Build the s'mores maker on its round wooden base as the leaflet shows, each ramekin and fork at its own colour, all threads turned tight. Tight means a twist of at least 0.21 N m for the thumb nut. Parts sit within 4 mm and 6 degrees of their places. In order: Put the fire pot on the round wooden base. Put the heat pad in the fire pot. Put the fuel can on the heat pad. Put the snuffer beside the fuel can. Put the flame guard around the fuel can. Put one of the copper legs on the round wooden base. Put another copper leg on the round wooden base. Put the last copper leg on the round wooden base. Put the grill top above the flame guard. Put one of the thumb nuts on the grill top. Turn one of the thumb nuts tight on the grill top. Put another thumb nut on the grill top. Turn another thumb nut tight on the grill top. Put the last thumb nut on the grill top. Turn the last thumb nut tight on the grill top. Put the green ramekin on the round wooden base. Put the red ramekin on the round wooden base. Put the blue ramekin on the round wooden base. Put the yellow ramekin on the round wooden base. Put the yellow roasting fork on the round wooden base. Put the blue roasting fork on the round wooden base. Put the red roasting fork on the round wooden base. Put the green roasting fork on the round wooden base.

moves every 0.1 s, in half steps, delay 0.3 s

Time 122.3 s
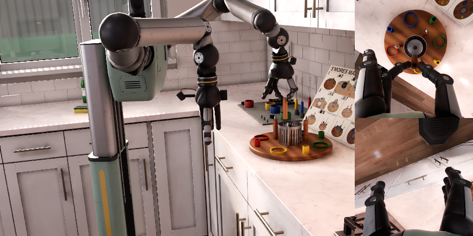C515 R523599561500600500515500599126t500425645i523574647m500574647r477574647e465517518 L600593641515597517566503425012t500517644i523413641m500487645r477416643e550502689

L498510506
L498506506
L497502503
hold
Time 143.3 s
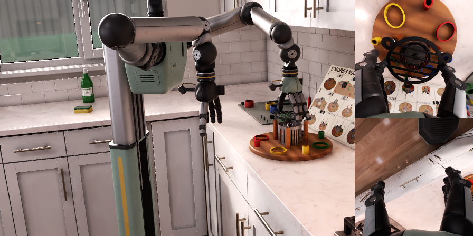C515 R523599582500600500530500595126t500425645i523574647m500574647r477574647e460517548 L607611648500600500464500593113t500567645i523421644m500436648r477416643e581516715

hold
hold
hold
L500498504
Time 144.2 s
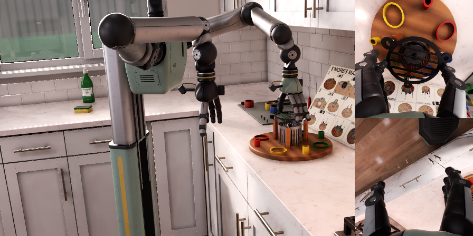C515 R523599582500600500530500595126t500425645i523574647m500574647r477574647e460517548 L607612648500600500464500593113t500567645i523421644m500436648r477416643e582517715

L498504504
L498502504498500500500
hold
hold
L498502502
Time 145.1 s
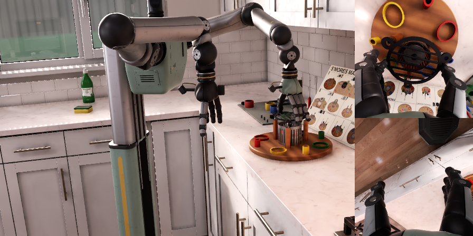C515 R523599582500600500530500595126t500425645i523574647m500574647r477574647e460517548 L606613648501600498464502593113t500567645i523421644m500436648r477416643e582517717

hold
hold
Li500501501m500520503
hold
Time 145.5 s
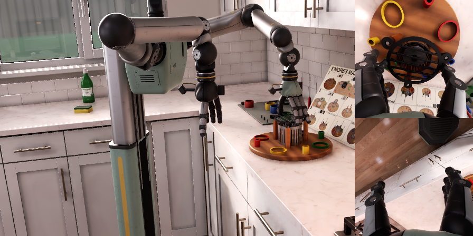C515 R523599582500600500530500595126t500425645i523574647m500574647r477574647e460517548 L607614648501600499464502593113t500567645i523421644m500436648r477416643e583518716

L498500502
L498508502
L498514504
L498514504
L500508504
L500502502
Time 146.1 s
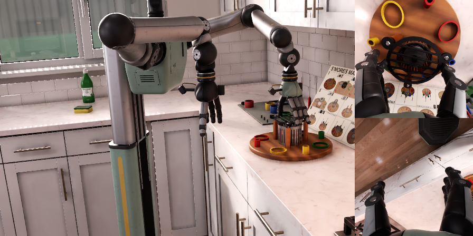C515 R523599582500600500530500595126t500425645i523574647m500574647r477574647e460517548 L606616648501600499464502593113t500567646i523422645m500436648r477416643e583519716

L498498502
hold
hold
Lt500488502m500517502
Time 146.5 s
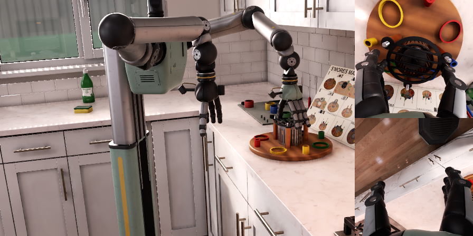C515 R523599582500600500530500595126t500425645i523574647m500574647r477574647e460517548 L607618648501600498464502593113t500566645i523422645m500436648r477416643e583521716

Lt500495501m500507501r500498499
Lt500501500m500499500r500499500
hold
Lt500501500
Lt500501501m500500501r500501500
Lt500503500i500495498m500498500r500497498
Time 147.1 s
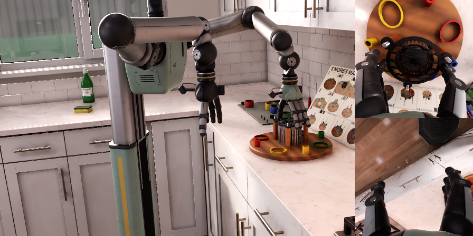C515 R523599582500600500530500595126t500425645i523574647m500574647r477574647e460517548 L606618648501600498464502593115t500567645i523422645m500434647r477415643e583521716

Lt500506500i500491495m500494500r500493496
Li500486492r500488492
Lt500504500i500487492m500496500r500489492
Li500487491r500490492
Lt500501500i500490492m500499500r500493494
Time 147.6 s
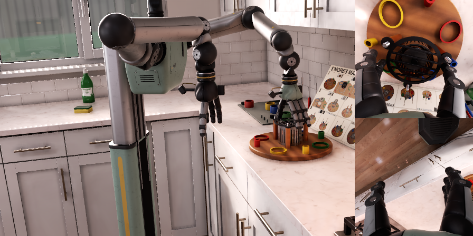C515 R523599582500600500530500595126t500425645i523574647m500574647r477574647e460517548 L606618648501600498464502593126t500573645i523416642m500429647r477411640e583521716

Li500492494r500495495
Lr500497497
Li500498498r500498498
L500498504i500499499
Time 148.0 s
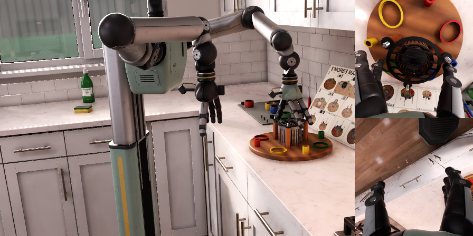C515 R523599582500600500530500595126t500425645i523574647m500574647r477574647e460517548 L606618648501600498464502593126t500576645i523401632m500426647r477400632e583521716

L507480515498510498500
L517456532498520498500i500496497
L519452566498532500500e502454557
L516468600500542500500i500499499
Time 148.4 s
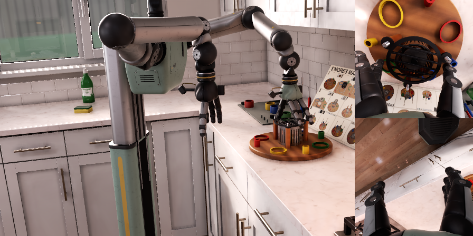C515 R523599582500600500530500595126t500425645i523574647m500574647r477574647e460517548 L607618648501600498465502594126t500575645i523400631m500426647r477398629e583521716

L512486620502548500500
L507502625504548502500
L507514627506548503500
L506522623506548501500e494492582
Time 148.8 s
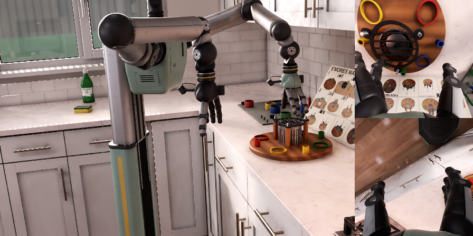C515 R523599582500600500530500595126t500425645i523574647m500574647r477574647e460517548 L611609664502600497492503600126t500575645i523397629m500426647r477398629e584512730

L506530623506550499500e495510586
L506536619504548498500e499536592
L510542622504548498500e495542588
L514544622504548498500e488536581
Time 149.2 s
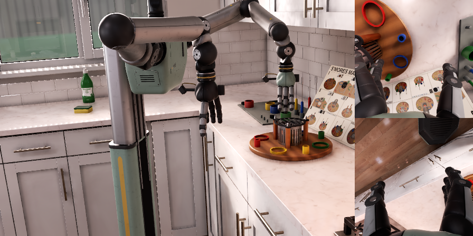C515 R523599582500600500530500595126t500425645i523574647m500574647r477574647e460517547 L613613692501600501529499596126t500575645i523397629m500426647r477398629e584509751

L520542621504550498500e482536581
L526538617504550496500e478544580
L535534614502548496500e474542574
L541530609500548498500e473544566
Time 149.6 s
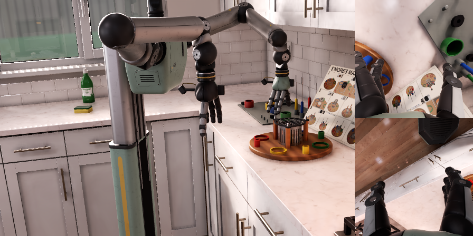C515 R523599582500600500530500595126t500425645i523574647m500574647r477574647e460517547 L616623718503600503562496578126t500575645i523397629m500426647r477398629e582516771

L541522591500544500500e482534542
L537516570500536500500e490526523
L524508539500522498500e497518508
Le500510502
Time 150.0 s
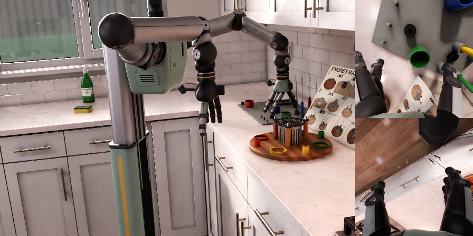C515 R523598582500600500530500595126t500425645i523574647m500574647r477574647e460517547 L624630743505600503586494551126t500575645i523397629m500426647r477398629e576526788

hold
hold
L498498500500500500500
hold
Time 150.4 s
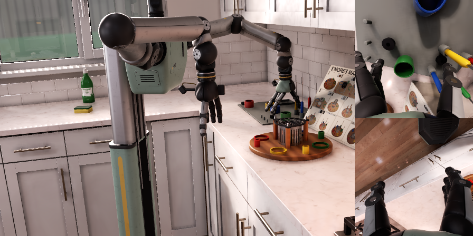C515 R523598582500600500530500595126t500425645i523574647m500574647r477574647e460517547 L629632750506600502592494539126t500576645i523397629m500426647r477398629e574530792

L500504502
L504516502
L506524501
L504522500
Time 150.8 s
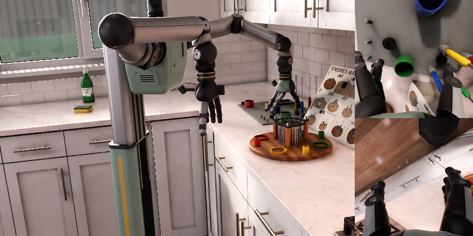C515 R523598582500600500530500595126t500425645i523574647m500574647r477574647e460517548 L629632750506600502592494539126t500576645i523397629m500426647r477398629e574530792

L502516502
L500512500
L498508500
hold
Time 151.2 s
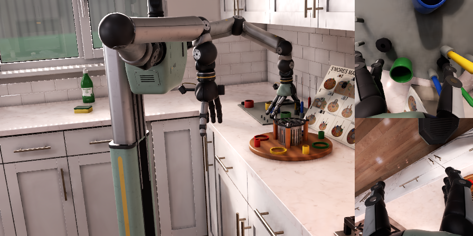C515 R523599582500600500530500595126t500425645i523574647m500574647r477574647e460517548 L630637750505600502592494539126t500576645i523397629m500426647r477398629e575532791

L498504502
hold
Lt500498500
hold
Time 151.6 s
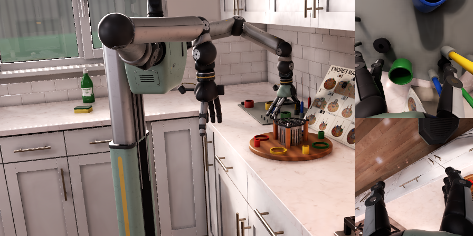C515 R523598582500600500530500595126t500425645i523574647m500574647r477574647e460517548 L630638750506600502592493539126t500577645i523397629m500426647r477398629e576533791

L490502499
L480502496t500498501
L472502495
L470500497t500496502
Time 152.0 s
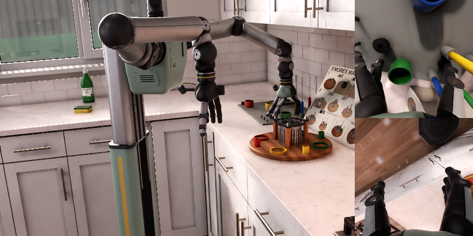C515 R523599582500600500530500595126t500425645i523574647m500574647r477574647e460517548 L630638750507600502592493539126t500577644i523397629m500426647r477398629e576533791

L470500501
L468502501t500495503
L470502501
L470502503t500494503
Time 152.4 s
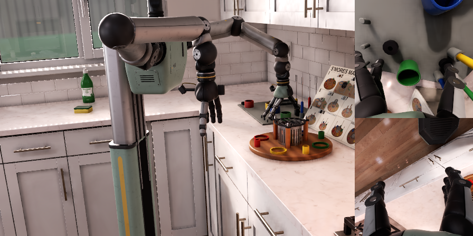C515 R523598582500600500530500595126t500425645i523574647m500574647r477574647e460517548 L625638749507600502592493539126t500578644i523397629m500426647r477398629e574533793

L469502505
L469502507
L469502507t500493502
L469502507
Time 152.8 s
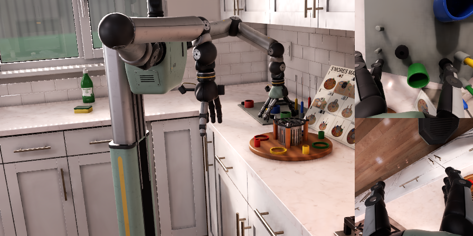C515 R523598582500600500530500595126t500425645i523574647m500574647r477574647e460517548 L620638749507600502592493539126t500578644i523397629m500426647r477398629e572533796

L471502509
L471504509
L477504508
hold
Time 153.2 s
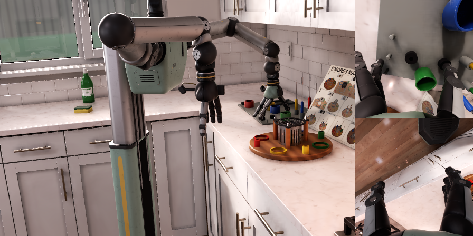C515 R523598582500600500530500595126t500425645i523574647m500574647r477574647e460517548 L614638750507600502592493539126t500575645i523397629m500426647r477398629e569533800

hold
L496500502t500496502
L496492502
L496482502
L496476502
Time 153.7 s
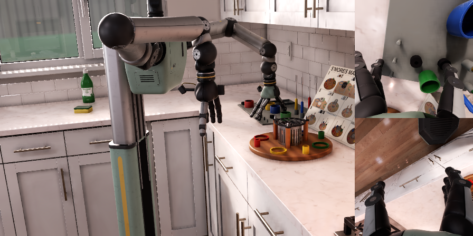C515 R523598582500600500530500595126t500425645i523574647m500574647r477574647e460517548 L611638751507600502592493539126t500575645i523397629m500426647r477398629e567534802

L496476502t500502499e500488498
Lt500504499e502490496
hold
Lt500502499
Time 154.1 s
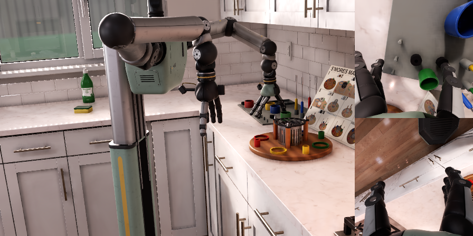C515 R523598582500600500530500595126t500425645i523574647m500574647r477574647e460517548 L611635751506600502592494539126t500572646i523397629m500426647r477398629e566533803

hold
L498498502
hold
L498496500
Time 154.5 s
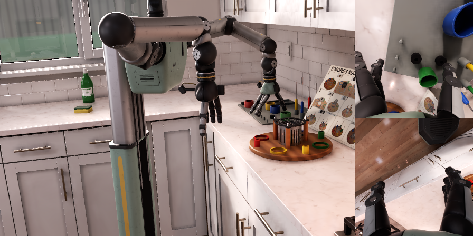C515 R523599582500600500530500595126t500425645i523574647m500574647r477574647e460517547 L611634751506600502592494539126t500575645i523397629m500426647r477398629e566532803

L498498498
hold
hold
hold
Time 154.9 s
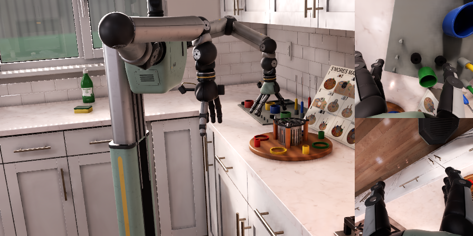C515 R523598582500600500530500595126t500425645i523574647m500574647r477574647e460517547 L611633751506600502592494539126t500575645i523397629m500426647r477398629e566532803

L498498502500478502500t500496500m500504500
L500496502500456502500t500493500m500507500
L500496502500440502500t500490500m500509499
L502496502498428502500t500490499m500510499
L504496502498422502500t500491499m500510499e507500491
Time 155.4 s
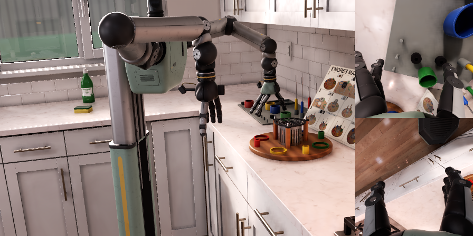C515 R523598582500600500530500595126t500425645i523574647m500574647r477574647e460517547 L611634751505600502589495545126t500574645i523397629m500427647r477398629e567532802

L502496502498420502500t500492500m500510500
L502494502496420502500t500493500m500510500
L502494504496426502500t500494500m500511500
L502496504498438502500t500493500m500512500
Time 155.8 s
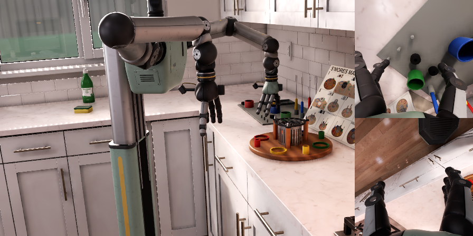C515 R523599582500600500530500595126t500425645i523574647m500574647r477574647e460517547 L611633751502600503555497583105t500563645i523397629m500440647r477398629e568533801

L500498504498452500500t500493500m500512500
L500498502498472500500t500492500m500512500
Lt500492500m500511500
Lt500491500m500511500
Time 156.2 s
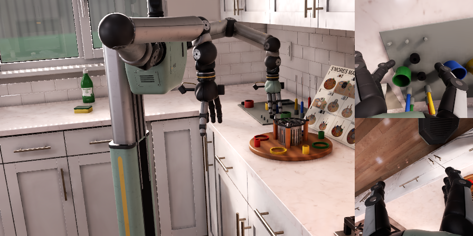C515 R523598582500600500530500595126t500425645i523574647m500574647r477574647e460518548 L612632752500600500503500600085t500555645i523397629m500453647r477398629e567534802

Lt500491500m500505500
Lt500491500m500504500
Lt500491500
Lt500490500m500502500
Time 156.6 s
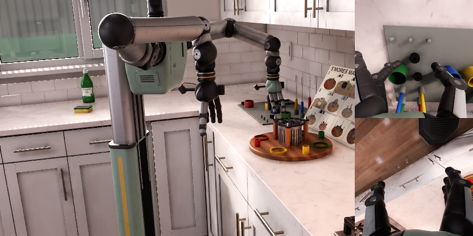C515 R523598582500600500530500595126t500425645i523574647m500574647r477574647e460518548 L612632752500600499490501600063t500547645i523397629m500466647r477398629e567535803

Lt500498499m500505499
Lt500491498i500503503m500516496r500502502
Lt500498500i500500499m500499500r500499500
Lt500499500m500498501
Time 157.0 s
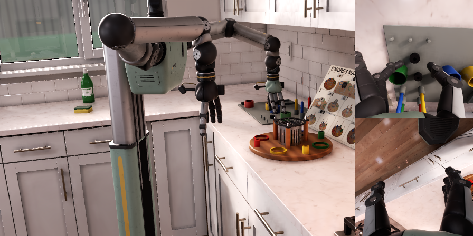C515 R523598582500600500530500595126t500425645i523574647m500574647r477574647e460518548 L612632752500600499491501600050t500537645i523397629m500470647r477398629e567535803

Lt500499501m500492502
L496504502t500498500i500498498
L496518502i500498498e504500496
L496530504
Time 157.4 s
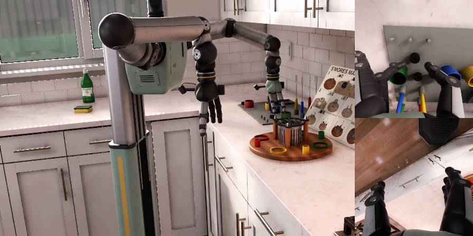C515 R523598582500600500530500595126t500425645i523574647m500574647r477574647e460518548 L612632752500600499491501600041t500533645i523400631m500474646r477397629e567535803

L498532502
L498526502i500498498
L498512500500500498500i500495496
hold
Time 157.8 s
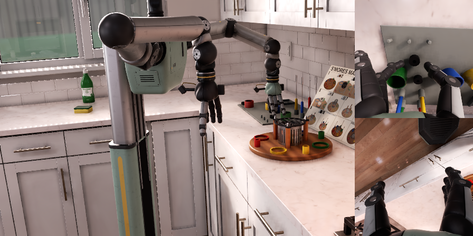C515 R523598582500600500530500595126t500425645i523574647m500574647r477574647e460517548 L612636752500600499491500600043t500532645i523402633m500471647r477397629e567535802

hold
hold
Lt500498500m500503500
Lt500494500m500506500
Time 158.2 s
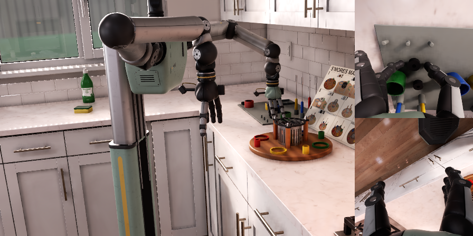C515 R523598582500600500530500595126t500425645i523574647m500574647r477574647e460517548 L612640752500600500491500600043t500531645i523401632m500471647r477397629e568537802

Lt500491500m500505500
Lt500495500m500505500
Lt500495500m500505500
Lt500498500m500502500
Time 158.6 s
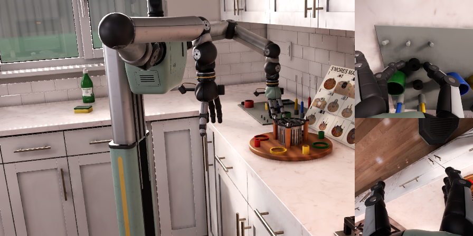C515 R523598582500600500530500595126t500425645i523574647m500574647r477574647e460517548 L612640752500600500491500600036t500529645i523399630m500474647r477397629e568537802

L498498502t500494499i500500499m500508498r500502501
Lt500500501i500499499m500501500r500501500
Lt500500501r500499500
Lt500495498i500499499m500508497r500501501
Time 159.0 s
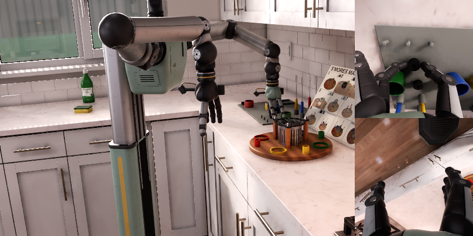C515 R523598582500600500530500595126t500425645i523574647m500574647r477574647e460517548 L612640752500600500491500600027t500523645i523399630m500479647r477397629e568537802

Lt500488496i500502502m500517494r500503503
Li500506505m500517494r500506505
Lt500490497i500507505m500514496r500506505
Lt500491497i500507505m500512496r500506505
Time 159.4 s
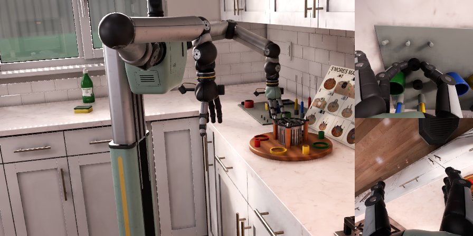C515 R523598582500600500530500595126t500425645i523574647m500574647r477574647e460517548 L612640752500600500491500600022t500522645i523401632m500482646r477399630e567537802

Lt500493498i500505504m500511497r500507505
Lt500494498i500506504m500509497r500507504
Lt500495498m500508497r500507504
L497494490500496500500t500496499i500502501m500506498r500507504
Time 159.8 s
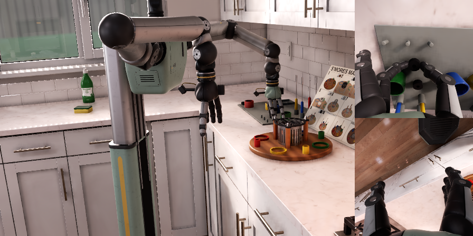C515 R523598582500600500530500595126t500425645i523574647m500574647r477574647e460517548 L612640752500600500491500600021t500521644i523408638m500482646r477405636e567537802

L498482464500486500500r500506503
L497470433500478500500
L495462409500470500500i500501500r500502501
L493454393498464500500e542478438
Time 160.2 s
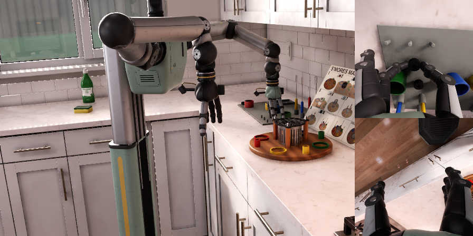C515 R523598582500600500530500595126t500425645i523574647m500574647r477574647e460517548 L612639750500600500488500599022t500521645i523413641m500482646r477414641e568537801

L491452387498464500500e543468430
L492452385498462500500i500502501r500499500e542462420
L490454384498462500500e539460411
L490454384498464500500e534458403
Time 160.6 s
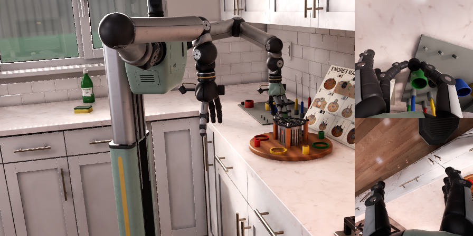C515 R523599582500600500530500595126t500425645i523574647m500574647r477574647e460517548 L611630729500600499465501594022t500521645i523414641m500482646r477417642e575533791

L490456382498466500500e528466402
L488460382496468500500e520468400
L486462382496470498500e513464395
L486464384498470498500e509476392
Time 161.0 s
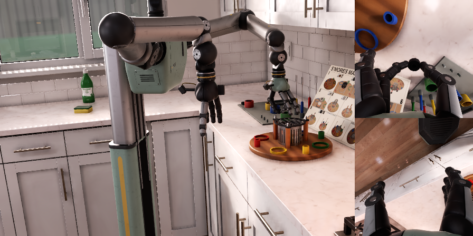C515 R523599582500600500530500595126t500425645i523574647m500574647r477574647e460517547 L609620704501600498440502580022t500521645i523415642m500482646r477416642e584525772

L486466384498472500500e505492390
L484472380498474500500e498494385
L484478380498476498500
L482482382498478498500e476488377
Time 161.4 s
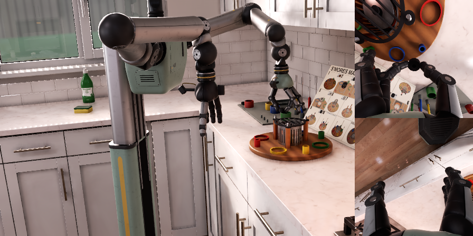C515 R523599582500600500530500595126t500425645i523574647m500574647r477574647e460517548 L607612677503600497423504564022t500521645i523415642m500482646r477416642e587518750

L482490384500480500500e467494374
L485494390500484500500e462506382
L487504414498488500500
L490508443498492498500
